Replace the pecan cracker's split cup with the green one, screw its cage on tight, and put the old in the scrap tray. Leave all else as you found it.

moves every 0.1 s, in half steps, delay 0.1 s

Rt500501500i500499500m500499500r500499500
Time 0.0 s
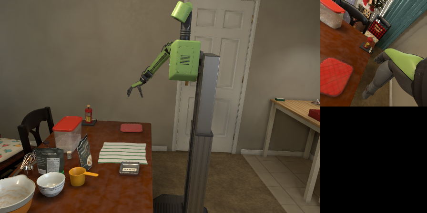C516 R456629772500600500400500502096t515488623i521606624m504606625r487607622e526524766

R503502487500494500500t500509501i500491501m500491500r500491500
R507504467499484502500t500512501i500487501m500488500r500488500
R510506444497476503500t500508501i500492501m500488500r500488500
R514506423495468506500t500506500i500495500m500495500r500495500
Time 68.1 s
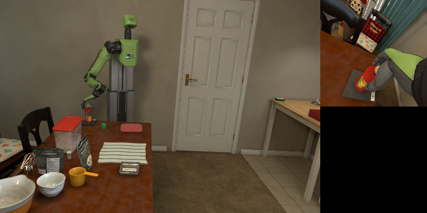C516 R359660752497600496401498514061t515507624i521583626m504583625r488583622e348605813

R500498500503494500500t500513500i500498500m500501500
R500498500504484498500t501521498i500496499m501501499
R498500499505470497500t501521498i500493499m501497499
R497500500507442495500t501524496i500490499m500492499r500498500
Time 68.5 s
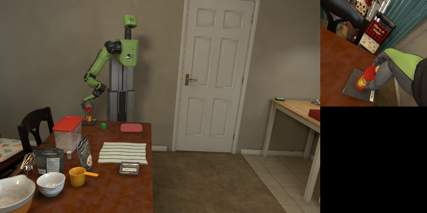C516 R360660751499600499400499501054t517512625i521578625m504582625r488582622e346604814

R496498502506416492500t500524496i500490499m500492499r500494500
R497498503502402494500t497524496
R502498504501394496500t494524496i500494499m500496500
R503500505501392498500t496525496i500494499m500497500
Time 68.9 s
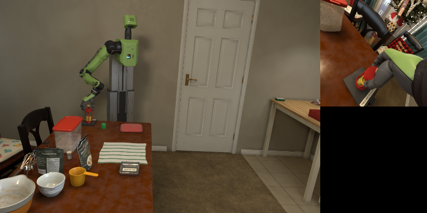C516 R361660751502600502430503429050t521511625i521574625m504577625r488576622e331592821

R502500507500392500500
R501500508500392500500
R501502508501394498500
R499502507503394500500
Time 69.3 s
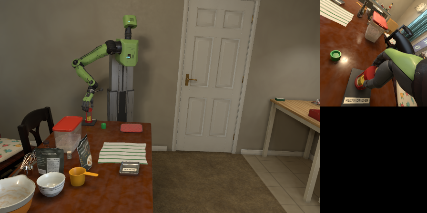C516 R362660752499600503502503400049t523513625i521576625m504578625r488576622e316571817

R495502506503398500500t494523496m500496499
R493502505500410497500t494521496
R492500504498426496500t494519497
R491498505493434496500
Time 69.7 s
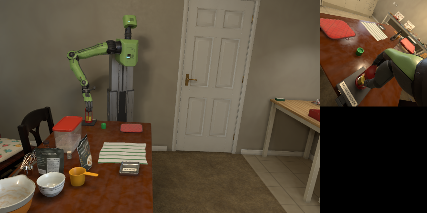C516 R362660754500600500562500421049t522514625i521577625m504579625r488576622e313556805

R491498505490442497500t495520497i499491499m501494499
R492498501491464498500t495521496i499490498
Ri499487498m500491498r500499500
Rt495519497m500490498
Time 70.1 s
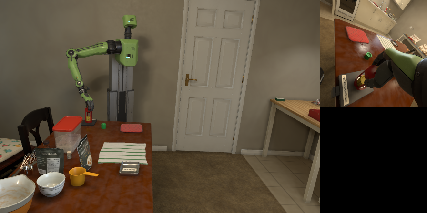C516 R361659754501600496577496436049t522516624i521579625m504581626r488576622e313554803

Rr500496499
Rt496514498i499490498m500492498r500497499
R497500495500502500500t499505500i500497500m500497500r500499500
R497500495502504501500t500499500i500501500m500501500r500502500
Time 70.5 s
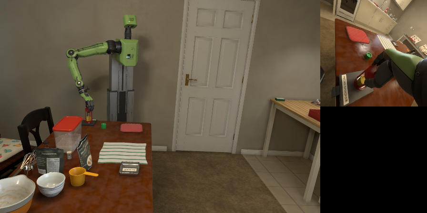C516 R361659754501600496577497436051t523515625i522579626m504582626r487575622e313553802

R497500495503508500500t500498500i500502500m500502500r500503500
R498502493504516501500t499497500i500503500m500504500r500505500
R501504493506536502500t499497500i500504500m500504500r500505500
R504504495509556505500t496492500i499507500m500505500r500510500
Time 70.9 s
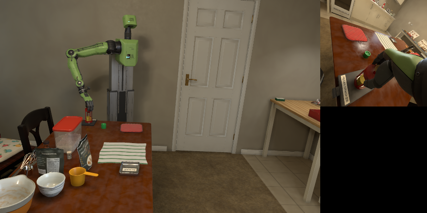C516 R361660753500600500566500425058t522511625i522583626m504585626r487580622e313554803

R504500495507568504500t493493500i499505500m500502500r500508500
R504500495503578503500t494496500i499502500r500505500
R501500496499590502500t496500500
R498498496499600502500
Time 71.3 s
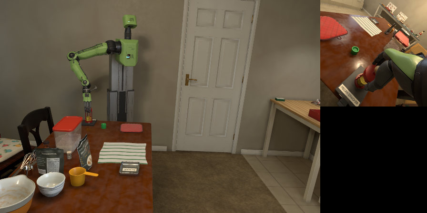C516 R361660752500600504512504401067t516505625i521587626m504587626r487588622e314564812

R495498496499604502500
R495500496500606500500
R497500495500606500500
R497500495502606501500
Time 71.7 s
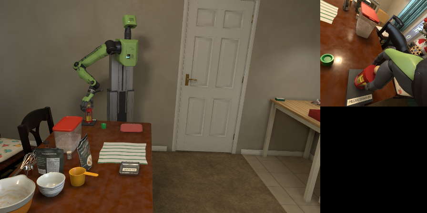C516 R360660752503600502429504429066t515506625i521587626m504587626r487588622e326587822

R494500498500606503500
R493500499499604504500
R494500501495600509500
R496500502492590509500
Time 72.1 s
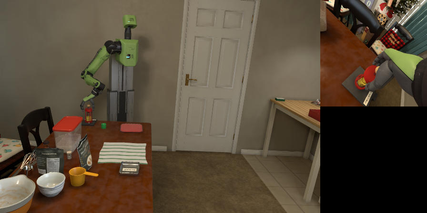C516 R360660752501600499400501491066t515506625i521587626m504587626r487588622e344602816

R497500500495554509500
hold
hold
hold
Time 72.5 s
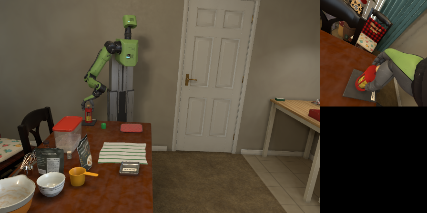C516 R359660752497600497401497515066t515506625i521587626m504587626r487588622e348605812

R499498502500498500500t500502500i500497500m500496500r500496500
Rt500510500i500490500m500489500r500489500
R500498500500496500500i500490500m500495500
R500498500501494498500t500497499i500496499m500494499r500495500
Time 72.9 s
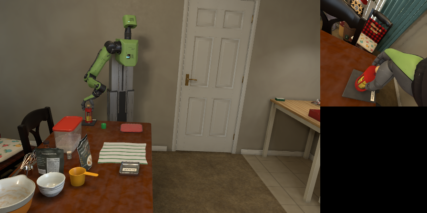C516 R359660752497600497401497513055t515509625i521578626m504580626r487578622e348605813

R500500500504486498500t500500499i500500499m500498499r500495500
R498500499505470497500t500508499i500496499m500496499
R500498497505442494500t500518499i500491499m500495499
R503498500505416491500t500522498i500489499m501494499
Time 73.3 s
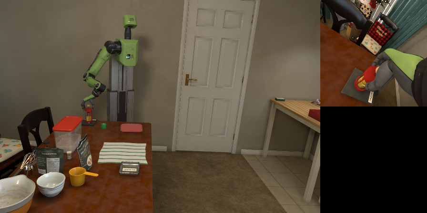C516 R359660751500600500401500488053t516509624i521575625m503578625r487574622e343602816

R503498503502400494500t499522498i500492499
R503498503501394496500t499525497i500489499m501491499r500497500
R505500504501394498500
R506500505500394500500t496525496i499491498
